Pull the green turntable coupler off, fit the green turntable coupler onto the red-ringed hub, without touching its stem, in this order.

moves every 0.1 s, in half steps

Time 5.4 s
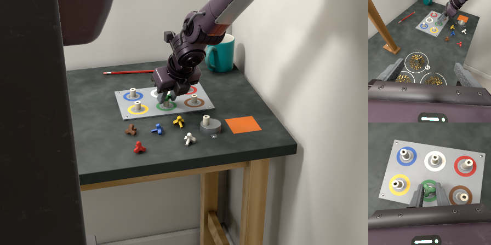C530 R488673577473584547587500549024e542560503 L400628521561560551563503422110e320567422

hold
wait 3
R499488498
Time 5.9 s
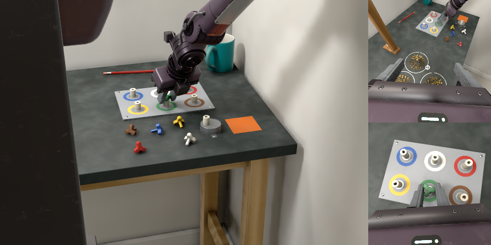C530 R488673577473584547587500549023e542560503 L400628521561560551563503422110e320567422

R499478498
R499470498
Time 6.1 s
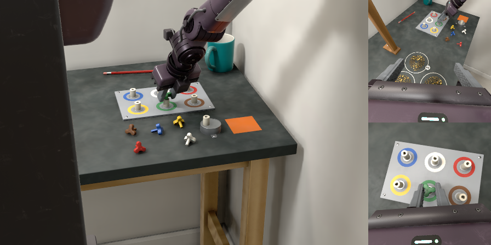C530 R488670577474584547587500549023e543559503 L400628521561560551563503422110e320567422

R499468498
R499470498
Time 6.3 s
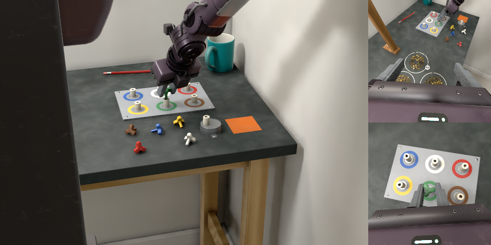C530 R487667577473584548587500549023e544558502 L400628521561560551563503422110e320567422

R499474498
R500484500
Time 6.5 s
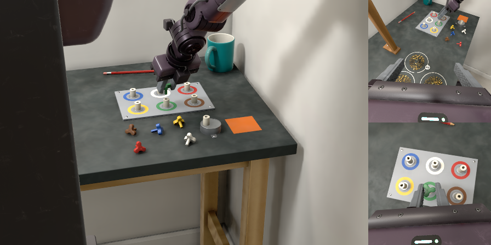C530 R487664577473584548587500549023e546556502 L400628521561560551563503422110e320567422

hold
hold
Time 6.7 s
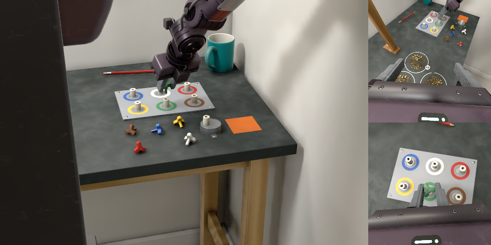C530 R487664577473584547587500549023e546556502 L400628521561560551563503422110e320567422

R500500496
R500500496500502500500
